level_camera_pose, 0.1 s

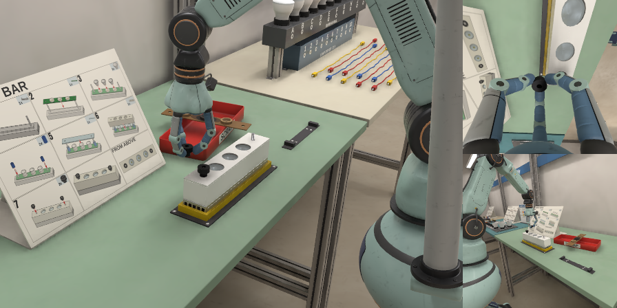R -66 515 1048, -1 100 0, 53 1 -85, 19, tips 0 -18 146, 15 9 146, -15 8 146. Base. Camera 647, 2 45 89, 100 -5 0
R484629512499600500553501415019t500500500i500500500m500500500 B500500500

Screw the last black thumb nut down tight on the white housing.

R495626524499600501554501416005t500512494i486492493m513490492
